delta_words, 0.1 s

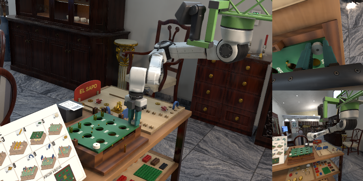R 38 618 1256, 0 100 0, 80 0 -60, 26. Base. Camera 720, 3 35 94, 100 -8 0

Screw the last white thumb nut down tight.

R up 1 cw 27 close 8
